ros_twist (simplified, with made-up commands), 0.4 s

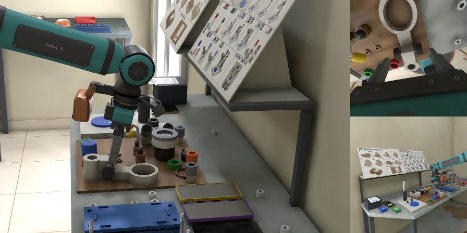R 531 -101 90, -19 10 -98, -47 -88 0, 90. Camera 51 -1216 637, 47 81 -35, 87 -49 4

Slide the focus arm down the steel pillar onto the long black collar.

twist: {linear: {x: -0.018, y: 0.015, z: -0.093}, angular: {x: 0.00, y: 0.00, z: -0.02}}
gripper: {position: 0.090}
